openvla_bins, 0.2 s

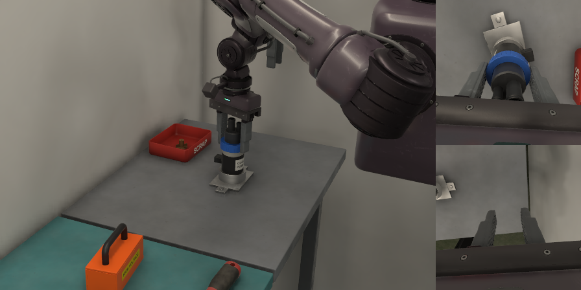R 138 -206 1555, -3 91 41, 42 -36 83, 34. L 34 -6 1413, -3 91 41, -72 -30 63, 56. Base. Camera 668, 3 -91 -41

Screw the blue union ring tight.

128 128 128 128 128 128 78 128 128 128 126 202 161 156 128 128 128
